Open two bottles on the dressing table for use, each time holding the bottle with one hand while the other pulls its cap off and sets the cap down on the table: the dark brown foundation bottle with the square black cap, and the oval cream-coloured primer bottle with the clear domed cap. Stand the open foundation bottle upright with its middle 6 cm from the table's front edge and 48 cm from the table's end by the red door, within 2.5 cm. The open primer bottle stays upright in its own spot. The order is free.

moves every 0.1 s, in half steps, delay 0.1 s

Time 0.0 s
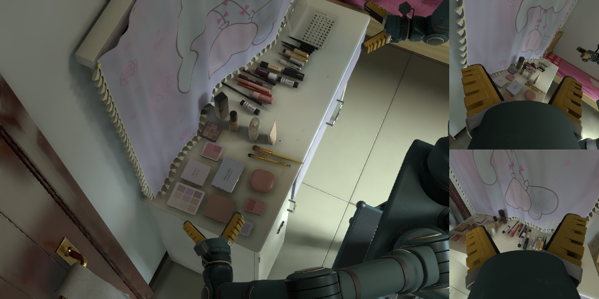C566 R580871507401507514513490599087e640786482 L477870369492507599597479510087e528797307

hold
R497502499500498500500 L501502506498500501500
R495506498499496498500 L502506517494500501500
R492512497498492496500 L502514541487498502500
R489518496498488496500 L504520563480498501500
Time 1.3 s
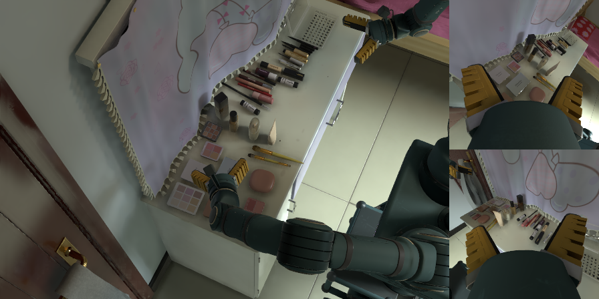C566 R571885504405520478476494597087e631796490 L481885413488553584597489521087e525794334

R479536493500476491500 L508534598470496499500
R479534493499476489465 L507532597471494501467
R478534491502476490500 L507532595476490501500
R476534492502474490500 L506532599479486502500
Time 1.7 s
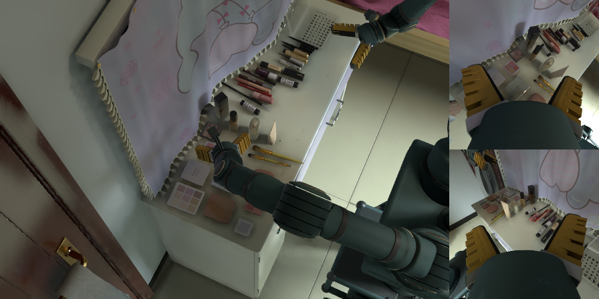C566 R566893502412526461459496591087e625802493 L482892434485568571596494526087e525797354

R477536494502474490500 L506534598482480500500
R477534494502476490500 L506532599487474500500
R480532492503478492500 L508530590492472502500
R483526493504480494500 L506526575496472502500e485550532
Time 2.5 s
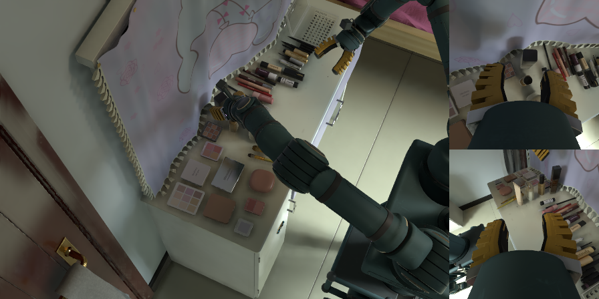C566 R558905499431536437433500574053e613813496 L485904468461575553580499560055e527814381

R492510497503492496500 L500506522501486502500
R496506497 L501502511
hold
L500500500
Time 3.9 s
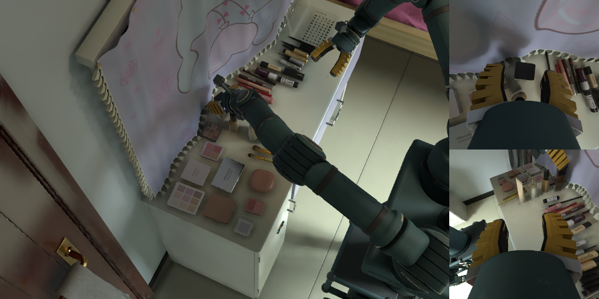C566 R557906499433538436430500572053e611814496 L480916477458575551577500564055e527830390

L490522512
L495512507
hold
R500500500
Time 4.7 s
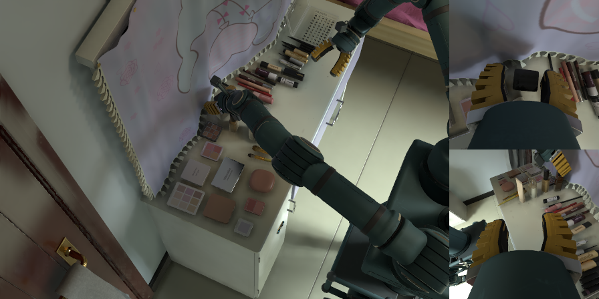C566 R557907499433538436430500572053e611814496 L479920479458575552577500563053e527834391

L500500500500500500460
L500502500500500500490
L500502500500500500490
L500502500500500500490
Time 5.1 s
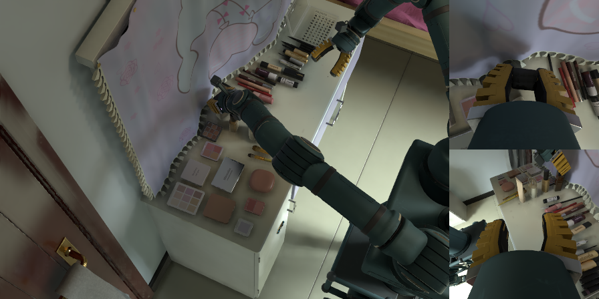C566 R557906499433538436430500572053e611814496 L479920479458574552577500563031e527834391

L500502500500500500490
hold
hold
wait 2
L498494501
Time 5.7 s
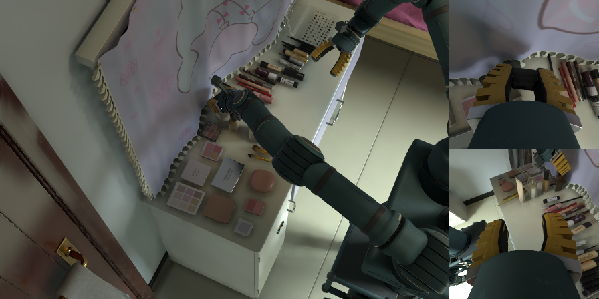C566 R557906499433538436430500572053e611814496 L479920479457574552577500563031e527834391

L501484502
L509470505500504500500
L521464507500510500500
L532466511500514500500
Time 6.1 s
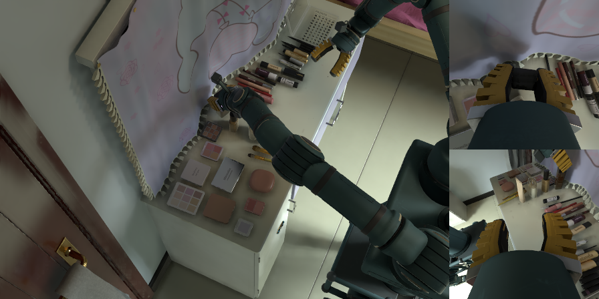C566 R557906499433538436430500572053e611814496 L481915480459574553579500561031e527830390

L535474512500516500500
L530484512500514500500
L520490508500510500500
L508496503
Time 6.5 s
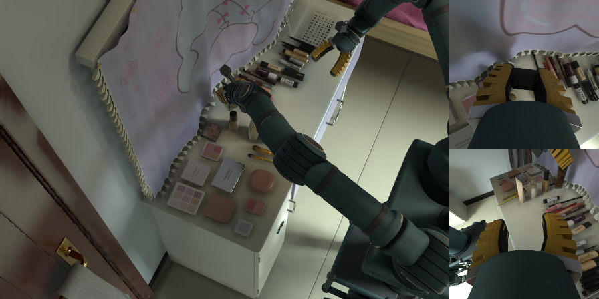C566 R557906499433538436430500572053e611814496 L487911482465574557585500553031e528827389

hold
hold
hold
R497504499500498500500 L509498500500504500500
R496508497500496500500 L518500500500510500500
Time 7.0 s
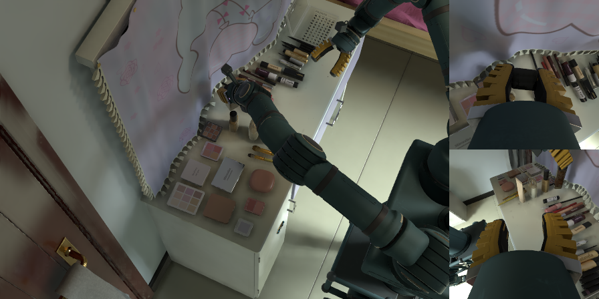C566 R557907499433538435430500572053e611814496 L487910482465574557585500552031e527826389

R496512495500494500500 L536500500500518500500
R496514495502492499500 L551500499502524499500
R492522493501490497500 L563498500502530499500
R489528492501488497500 L569500500500534500500
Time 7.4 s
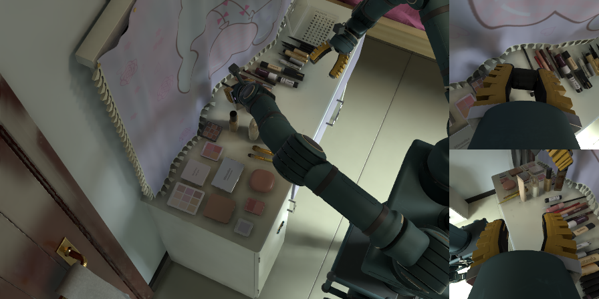C566 R556909498437538432427500568053e608817497 L496910482474574562592500539031e527823387

R488532490502486499500 L571500499500534500500
R488532488504484498500 L571500499500534500500e489496483
R487534486504482498500 L572500498499536498500e475516472
R485536487504482498500 L570502497499536498500e467530465
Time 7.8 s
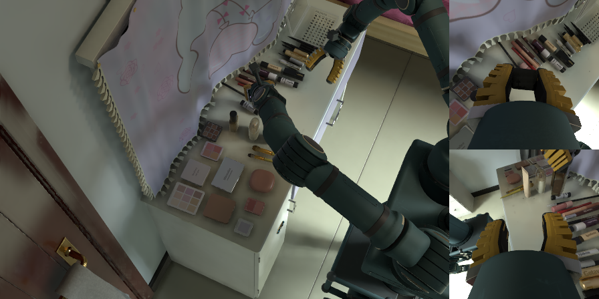C566 R554916496445540426420500559053e603824497 L511910482490574566599500515031e525822384

R486538489504482498500 L572502498500536500500e466538463
R486534489502484499500 L571500499500534500500
R488534488502484499500 L572498498500536500500
R488530490504486498500 L569498500500534500500
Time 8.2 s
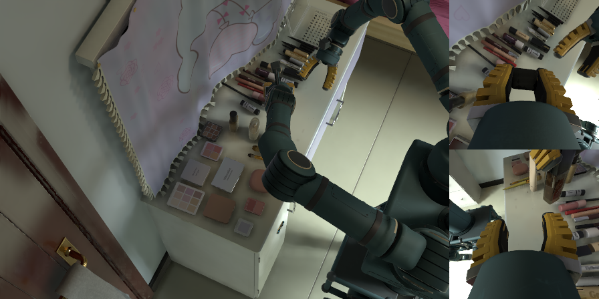C566 R551924493456542421413500549053e597832497 L526910482507575566599500489031e519831377

R492522493504490498500 L569504500500534500500
R495516494502492499500 L568512498500534500500
R496512495500494500500 L555528498502528499500
R496510495500496500500 L533540499501518497500
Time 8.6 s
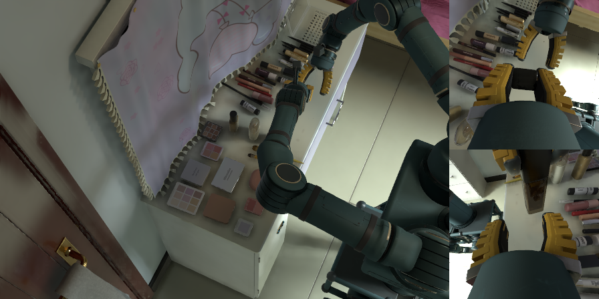C566 R549929492462544418409500542053e594836496 L541912482523575563594500465031e517841376

R497506499 L518542500
L507530501500502500500
L502516499
hold
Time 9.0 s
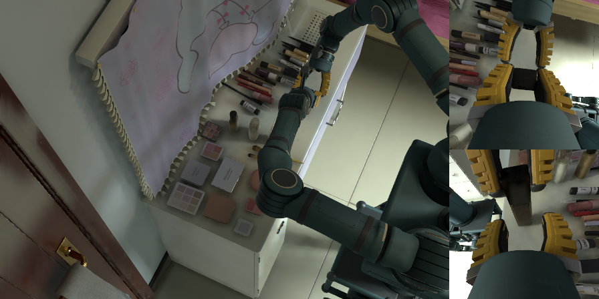C566 R548930492463544418409500540053e594837496 L544919482527574561591500460031e517847377

hold
R495506489
R490514476
R483522461
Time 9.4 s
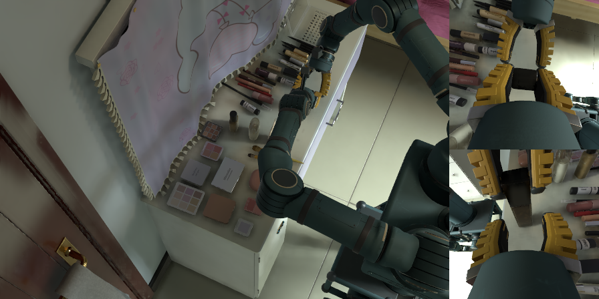C566 R548930490463544418409500541053e593837495 L544919482527574562591500460031e517847377

R481524456
R483520461
R489514472
R494508487
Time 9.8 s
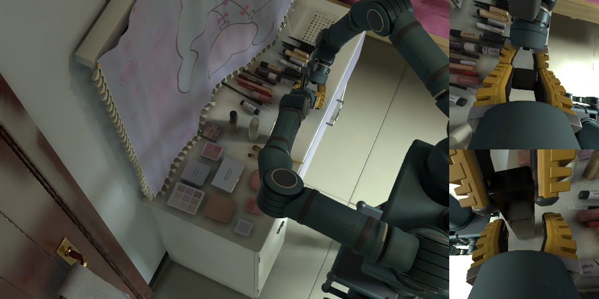C566 R544935482463544418409500541053e590839494 L544919482527574562591500460031e517847377

hold
hold
R500500500500500500460
R500500500500500500460
R500500500500500500460
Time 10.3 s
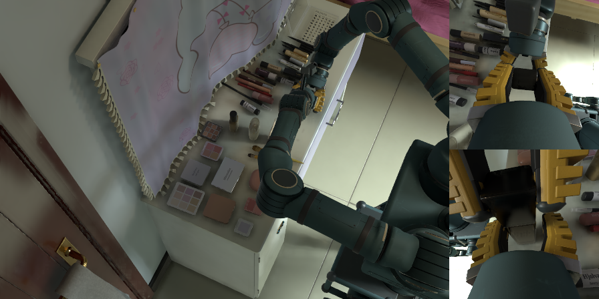C566 R544936481463544418409500541053e590839494 L544919482527574562591500460031e517847377

hold
R500500500500500500460
R500500500500500500490
R499500498500500500490
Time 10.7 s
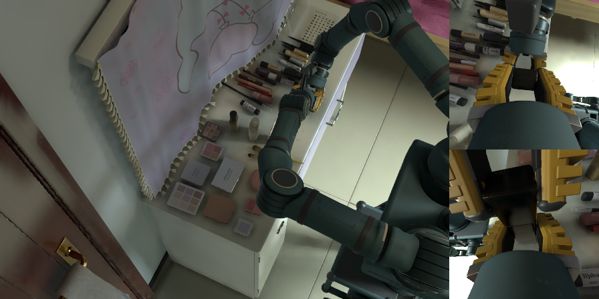C566 R544935481463544418409500540031e590839494 L544919482527574562591500459031e517847377

R499500498500500500490
R499500498500500500490
hold
hold
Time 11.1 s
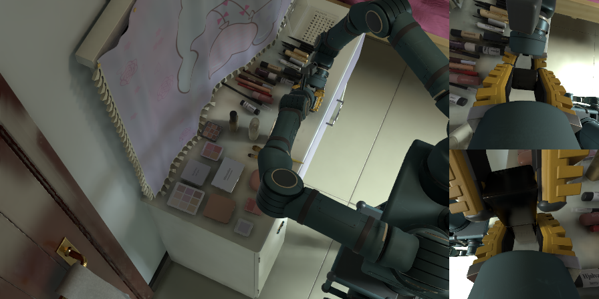C566 R544935481464543418409500540031e590839494 L544920481527574561591500460031e517847377

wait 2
R500502500 L501496502
L501488502
R500502500502500499500 L501480502
R500504500 L501472502
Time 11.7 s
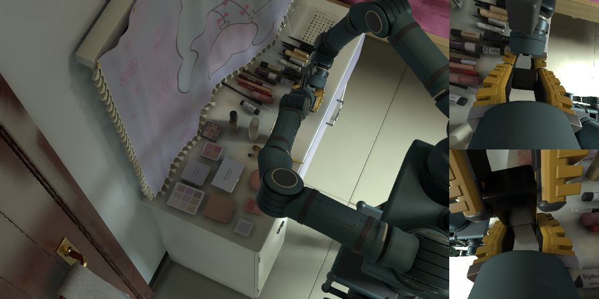C566 R544935481464543417408500540031e590839494 L544919482527574561592500460031e517846377

L502466499
L501470497
L497472499
L498478501
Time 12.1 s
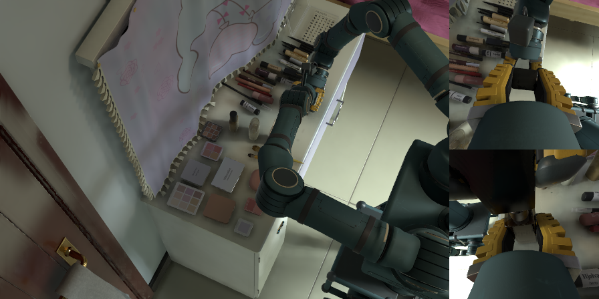C566 R544935481464544418408500540031e590839494 L544912482527574562592500460031e516842375

L500488500
hold
hold
hold
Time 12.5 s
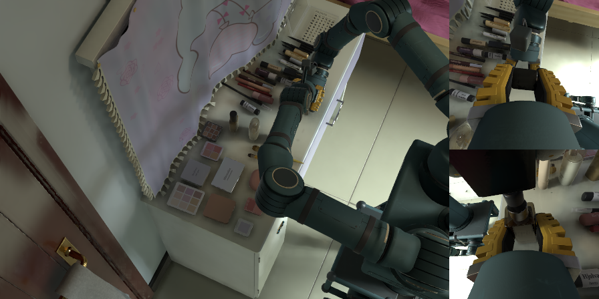C566 R544935481464544418408500540031e590839494 L544910482527574561592500460031e516841375

L499500489
L498502474
L496508451
L493520436
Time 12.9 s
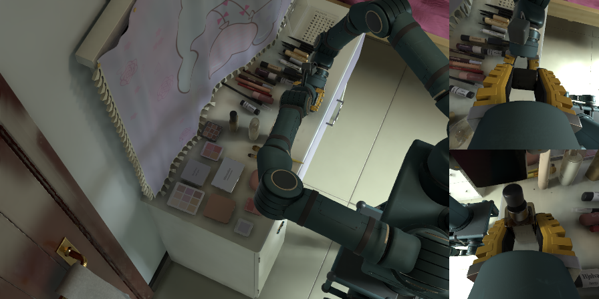C566 R544935481464544418408500540031e590839494 L544910476527574561592500460031e515838371

L493546445
L497574462
L500586478
L497586486
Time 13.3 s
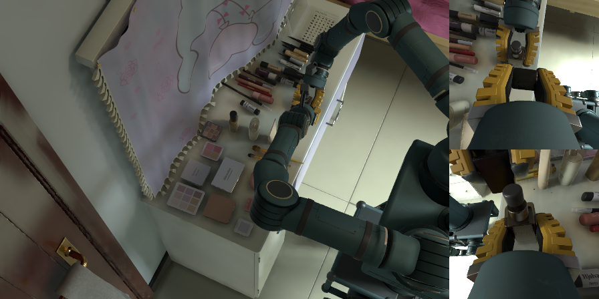C566 R544935481464544418408500540031e590839494 L543924467527574561591500460031e513843367

L498572492
L500554496
L499536498
R500502500500500500524 L500526500498500501523
